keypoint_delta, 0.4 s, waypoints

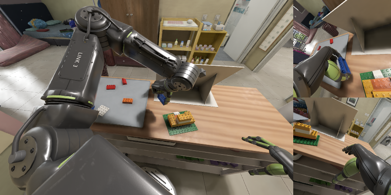R 405 438 97, -24 91 34, 24 -28 93, 96, tips 15 -12 123, 21 106 124, 4 106 125, -13 107 122, -28 104 102. L 80 363 344, 0 100 1, 43 1 -90, 39, tips 15 -9 124, 14 -81 125, 6 -45 62, -10 -43 56, -22 -42 51. Base. Head 33 47. Camera 509, 0 73 68, 100 0 0

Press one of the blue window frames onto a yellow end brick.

R500500500 L637510452486499509517500488t502467494i504531493m500500500r500500500l500500500 B500500500
